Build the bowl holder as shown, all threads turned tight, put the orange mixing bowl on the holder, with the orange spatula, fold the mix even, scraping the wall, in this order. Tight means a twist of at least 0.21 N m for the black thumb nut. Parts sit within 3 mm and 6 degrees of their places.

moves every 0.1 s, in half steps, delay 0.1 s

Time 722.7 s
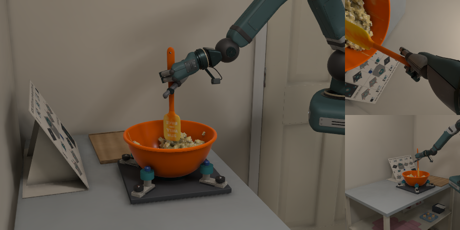C516 R487573596415532541458504409000t565596579i523546556m505545554e606491616

R493500459500494500500
R489500422500486500500
R488500401502484499500
R489500396501484497500
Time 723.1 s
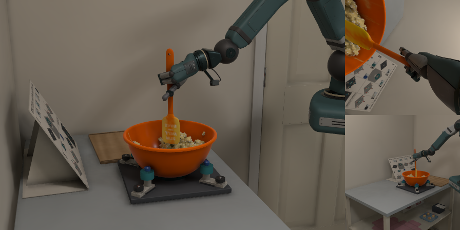C516 R485573586412532536464504407000t565596579i523546556m505545554e605492614

R489500396500484500500
R488500394502484499500
R485502394504482500500
R480506397509484499500
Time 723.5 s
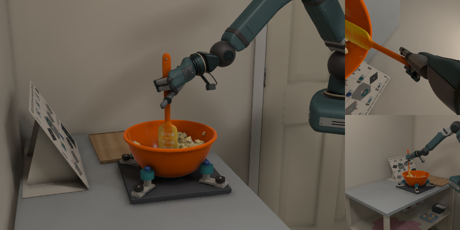C516 R482573564409533526474506403000t565596579i523546556m505545554e601496607

R471526416517484494500
R459544443524488490500
R438550484521496485500
R420542519510506482500
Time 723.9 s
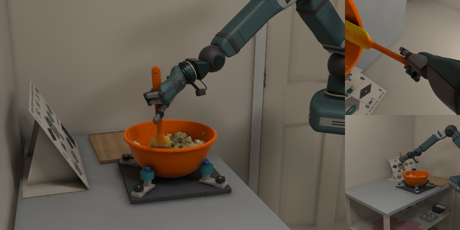C516 R472581550409535523484522404000t565596579i523546556m505545554e590506599

R414530547503514482500
R417520564497518483500
R427512579492522486500
R439508590489524490500
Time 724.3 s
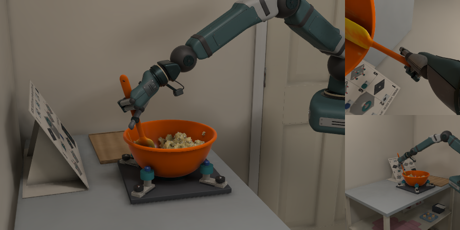C516 R457586561417545532477524406000t565596579i523546556m505545554e582515600

R457504600487524494500
R471502608486526497500
R483504612485526498500m500502498
R488506616485526498500i500501499m500501499
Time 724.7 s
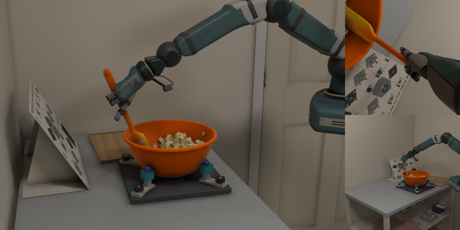C516 R449587582426553541461516409000t563597578i523546557m505545554e576519606

R499506616486524500500
R517504610488524503500
R549502590489518509500
R578500564492512517500i500503498m500503498
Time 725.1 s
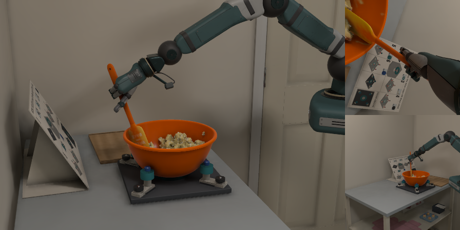C516 R451589604434558548445506417000t564597579i523546557m505544554e577515615

R602502535496504524500
R611506515500500526500
R612510494507494526500
R606508476510488524500
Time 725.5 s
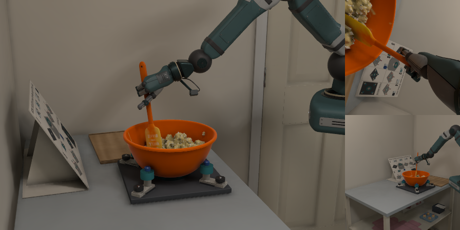C516 R472589610426547547443494418000t564596579i523546556m505545553e588503618

R591496450515482517500
R572480434520480509500
R543450447515484505500
R515428467507492500500
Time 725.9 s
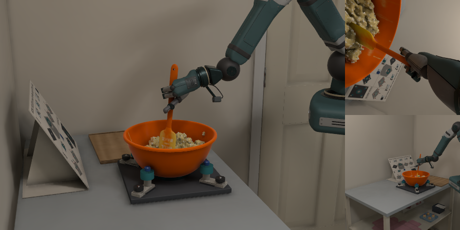C516 R489586600416533542454497411000t564596579i523547556m505544552e597497616

R482436464503494498500
R455460448502492496500
R434484433502490496500
R427494428502490496500
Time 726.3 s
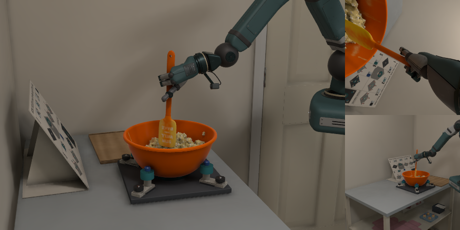C516 R484575591414533538459499409000t565596579i523547556m505545553e603493615

R426498426502490496500
R426498426502492496500
R426504423505490492500
R431516428510490486500
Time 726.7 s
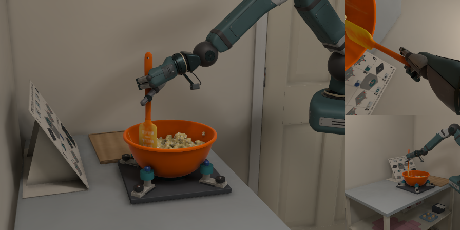C516 R468574577413535534465503407000t565596579i523547556m505545553e593501609

R444542441516490480500
R461568456518492477500
R495576489
R531568523502500499500
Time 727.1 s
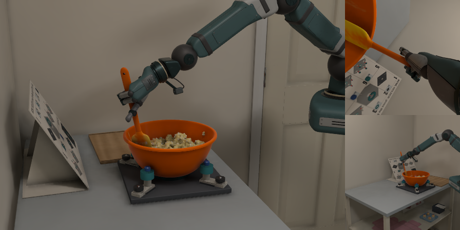C516 R457585566416543533472518406000t565596579i523546556m505545553e583512603

R562542551494506509500
R578526569488510515500
R583516576487510517500
R581510577491510513500
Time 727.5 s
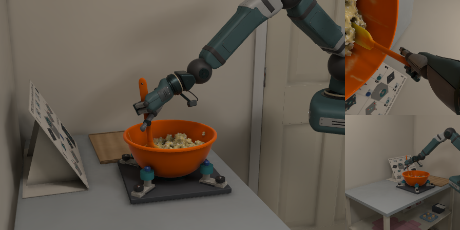C516 R470593577415540535466511406000t564596579i523546556m505545553e585509606

R571502571500508504500
R557486561505506497500
R538456542507504496500
R522428528
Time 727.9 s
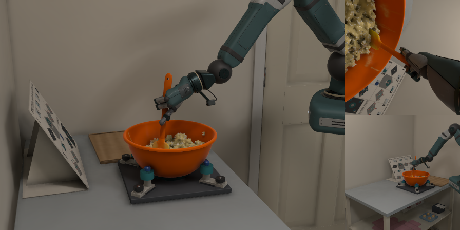C516 R484591589416538539461508408000t564597579i523547557m506544552e593500611

R510420531503504498500
R503426546500508500500
R498450572496514505500
R495472598492520510500
